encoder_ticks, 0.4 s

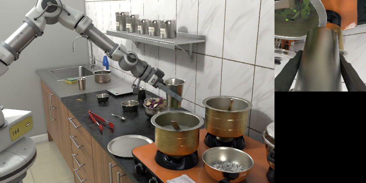R joints -60 46 -32 93 -13 -5 44, 619 393 237, 75 28 -60, -31 95 5, 68. Torso joints 436. Camera 801 -718 599, -29 91 -29, 96 29 -3
1366,2570,1686,3111,1901,1992,2549,68,436

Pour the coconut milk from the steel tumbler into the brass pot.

1511,2529,1857,3143,1853,1885,2632,58,436
